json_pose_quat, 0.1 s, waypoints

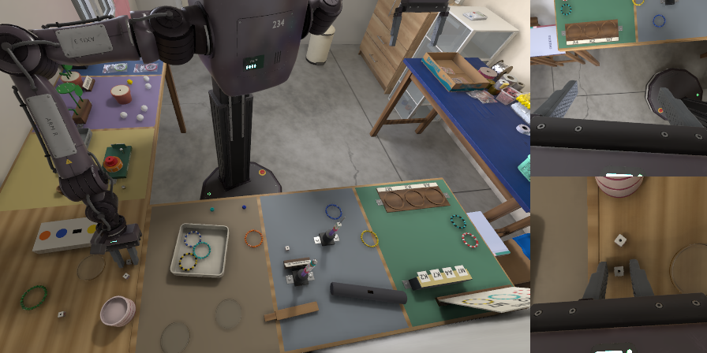R 359 -553 16, 41 -12 -90, -27 -96 0, 29. L 284 420 457, 41 -14 -90, -48 -88 -8, 110. Base. Camera 705 -348 794, -46 33 -82, 48 87 8
{"right": {"position": [0.359, -0.553, 0.016], "rotation": [0.030, 0.967, -0.132, 0.216], "gripper": 0.029}, "left": {"position": [0.284, 0.420, 0.457], "rotation": [0.016, 0.943, -0.249, 0.219], "gripper": 0.110}, "base": [0.000, 0.000, 0.000]}

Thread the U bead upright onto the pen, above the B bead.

{"right": {"gripper": 0.000}, "left": {"position": [0.284, 0.420, 0.456]}}
